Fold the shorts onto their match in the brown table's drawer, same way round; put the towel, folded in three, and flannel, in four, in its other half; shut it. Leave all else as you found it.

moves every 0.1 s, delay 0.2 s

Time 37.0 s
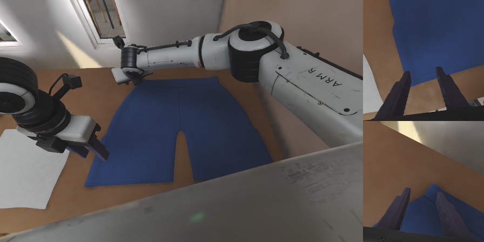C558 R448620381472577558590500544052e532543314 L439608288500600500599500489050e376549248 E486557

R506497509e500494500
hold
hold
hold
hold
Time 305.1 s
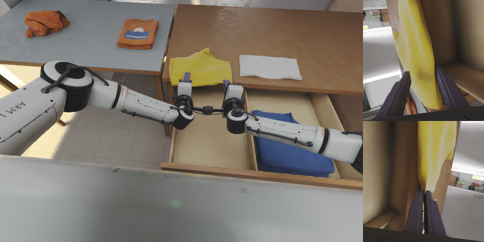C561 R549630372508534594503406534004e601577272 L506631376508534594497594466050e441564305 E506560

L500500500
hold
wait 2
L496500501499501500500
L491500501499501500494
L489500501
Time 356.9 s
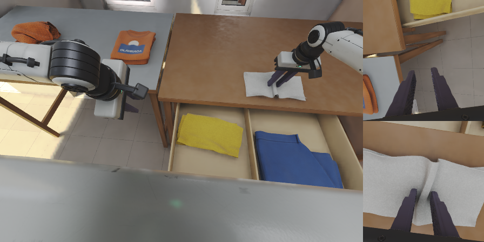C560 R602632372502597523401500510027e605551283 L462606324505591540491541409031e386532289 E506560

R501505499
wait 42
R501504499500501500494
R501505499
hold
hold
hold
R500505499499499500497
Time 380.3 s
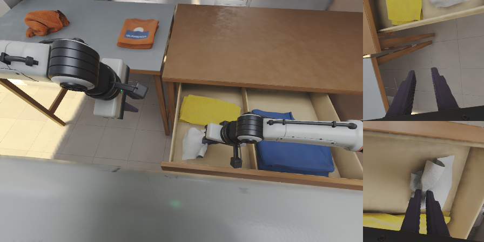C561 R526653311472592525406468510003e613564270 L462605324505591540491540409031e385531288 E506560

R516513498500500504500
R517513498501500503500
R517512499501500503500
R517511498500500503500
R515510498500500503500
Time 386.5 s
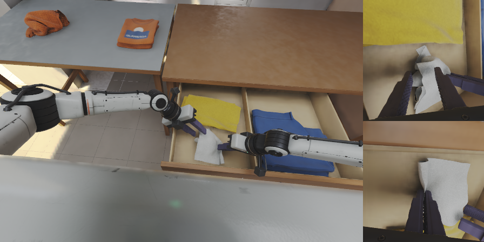C561 R542665309461588527410458510003e622563259 L522658323560579493579439492044e420573297 E506560

L503500500
hold
hold
L500500500500500500490
L500500500500500500490
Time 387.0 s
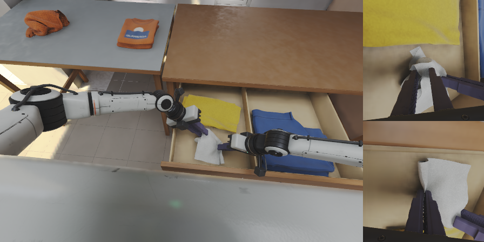C561 R542665309461588527410458510003e622563259 L525658323560579493579439492022e422574297 E506560

L500500500500500500497
hold
L500500500500500500495
hold
hold
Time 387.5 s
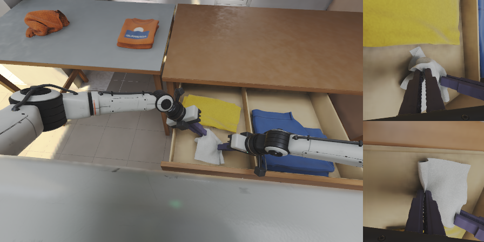C561 R542665309461588527410458510003e622563259 L525658323560579494579439492002e422574297 E506560

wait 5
R500496500 L500495500
R501490500 L501490499500500501500e498490505
R501482500500500499500 L501484499
R502477500 L502479500500500501500
R504474500500500498500 L503477499500500501500
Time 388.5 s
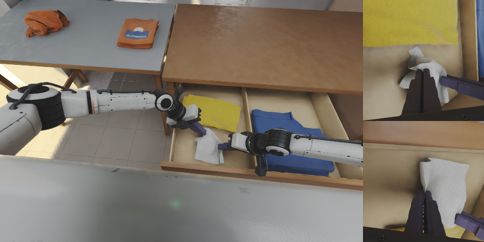C561 R542662309462588527410458510003e623561259 L525655322560580494580440492002e421570299 E506560

R505473499 L504476499500500501500
R505473499500500498500 L505476499500500501500
R506473500 L507477499500500501500
R508473500499500498500 L508477499500500502500
R510473499499500498500 L510477499e509484509
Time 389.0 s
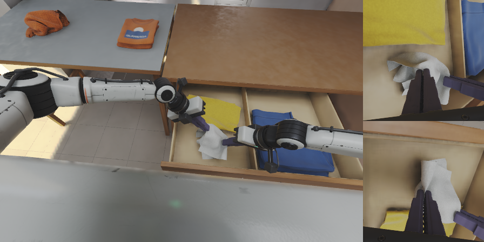C561 R545647309465590527408461510003e627553256 L527642322558581494581442492002e420564302 E506560

R512473499500500498500 L512478499500501501500e510485508
R515475498500500498500 L514480498500501501500
R517479498499500497500 L516483498500500502500
R518482498499500497500 L518486498
R518486498499500498500 L517490498500500501500
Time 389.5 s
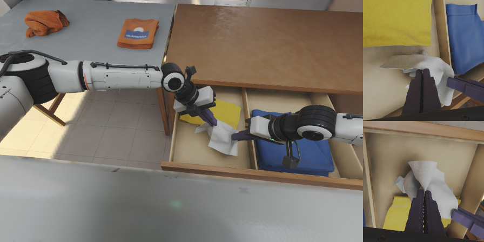C561 R551633308468591527407465510003e632545250 L533631321556583494582444491002e426557306 E506560

R516490498500500498500 L516494498500500501500
R512495499500500498500 L512496499
R509497499 L508498500
L504499500501500500500
hold
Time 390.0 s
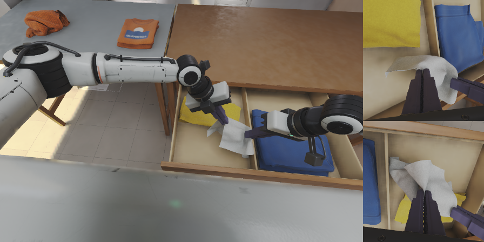C561 R560627307472592526406468510003e634541244 L541627320554584494583445491002e433556307 E506560

hold
hold
hold
hold
hold
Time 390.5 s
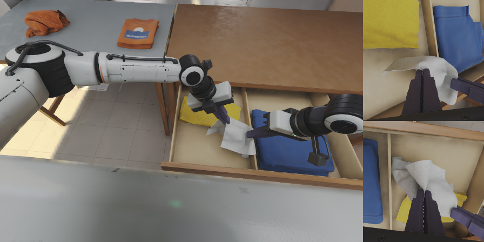C561 R560627307472592526406469510003e634541244 L542626320554584495583446491002e433555307 E506560

hold
hold
hold
hold
hold
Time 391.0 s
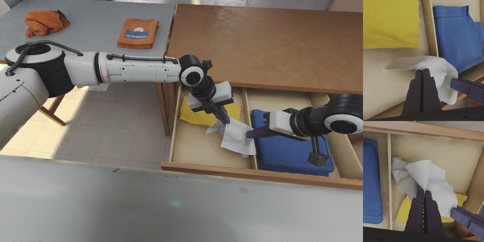C561 R560627307472592526406469510003e634541244 L542626320554584495583446491002e433555307 E506560

hold
R499495503 L499496502
R499490505 L498490505
R498484509 L497483509
R497479512 L496479511499500501500
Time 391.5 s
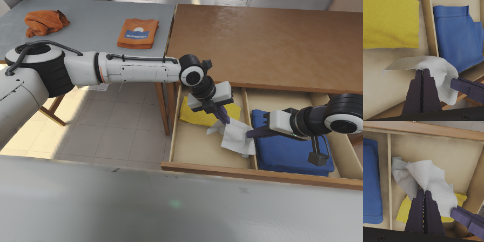C561 R560626308472592526406468510003e634541244 L541625321554584495583446491002e433555308 E506560

R496477514 L495477514
R496477516e496490513 L495478516
R496478517499500499500 L496478518
R497479518 L497479518e502486503
R497480519 L497480519
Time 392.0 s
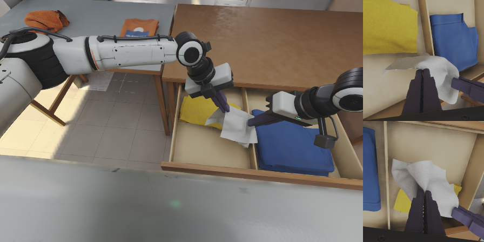C561 R558614315472593526406469510003e632537250 L539614328554584494584446491002e432549309 E506560

R498481520 L498481519
R499483521 L498483520
R499484522 L499484522
R499485523 L499485524
R499486524 L500486524
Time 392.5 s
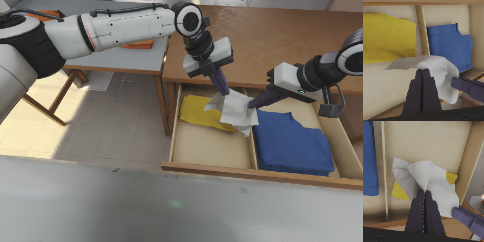C561 R557604326473593525405469511003e629534258 L538603339553584494584446491002e435544310 E506560

R500488522 L500489521
R500491518 L500491518
R500494512 L500494513
R500497508 L500496508
R500498504 L500498504
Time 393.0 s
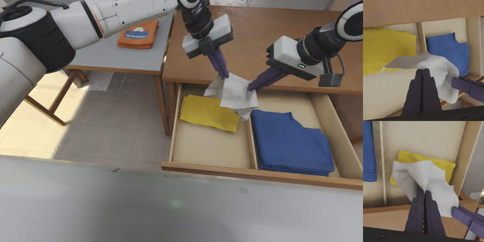C561 R557598337473593525405469511003e625532264 L537597350554584494584446491002e441542310 E506560

hold
hold
hold
hold
hold
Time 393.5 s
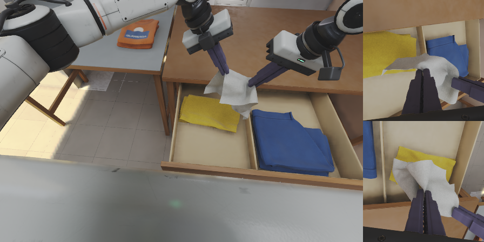C561 R557597338473593525405469511003e625532265 L538596352554584494584446491002e441541310 E506560

hold
hold
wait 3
R500500500500500500522
hold
hold
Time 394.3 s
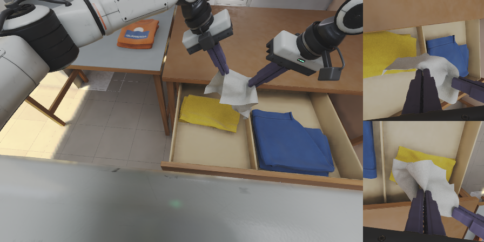C561 R557597338473593525405469511003e625532265 L537596352554584494584446491002e441541310 E506560

hold
hold
hold
R503499499500501501485 L499497500500500498500
R509497498501502502500 L497492500500500496500
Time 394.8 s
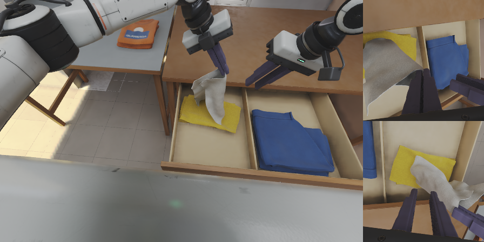C561 R557597338473593525405469511025e625532265 L537596352554584494584446491002e441541310 E506560

R517494496501505504505 L493484500499500494500
R524490494501507506500 L491477498499500491500
R524491493500509507532 L490475498499500490500e475499499
R518494495497510507500 L491478498499501491500
R513498496494510506513 L493481498499501493500
